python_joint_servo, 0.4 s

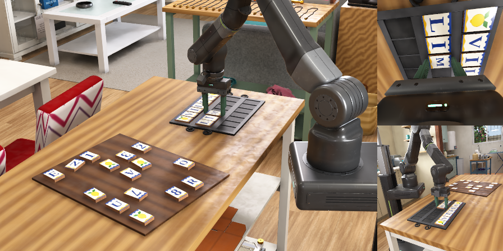R joints 43 53 80 1 48 68, 404 -412 23, -1 4 -100, 93 -38 -3, 55. Torso joints 456. Camera 353 1395 834, 7 -90 -43, -100 -7 -2
arm.servo_j([0.759, 0.931, 1.405, 0.023, 0.840, 1.184])
arm.gripper.move(0.055)
torso.move(0.456)

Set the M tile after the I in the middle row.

arm.servo_j([0.752, 0.925, 1.437, 0.000, 0.779, 1.208])
arm.gripper.move(0.042)
